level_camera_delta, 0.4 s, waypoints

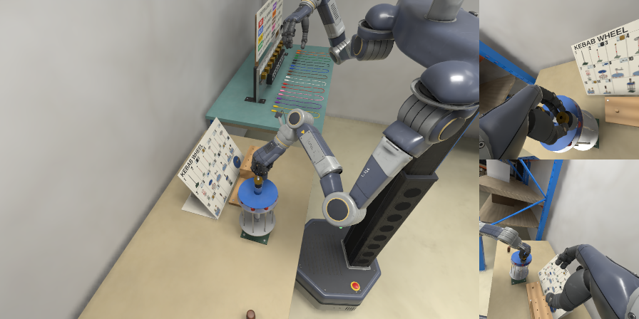R 201 381 993, -3 91 -42, -82 -26 -50, 56, tips 15 11 124, 24 82 125, 7 82 126, -10 40 66, -21 39 60. L 62 700 645, 0 100 0, 95 0 30, 18, tips 15 -30 124, 24 -64 125, 6 -63 125, -10 -40 65, -22 -39 59. Base. Camera 1753, -3 71 71, 100 4 0

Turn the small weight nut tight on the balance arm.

R500500500t500500500i500500500m500500500r500500499l500500500 L500500500500541499484t502473490i498515495m500511495r500500496l501499496 B500500500
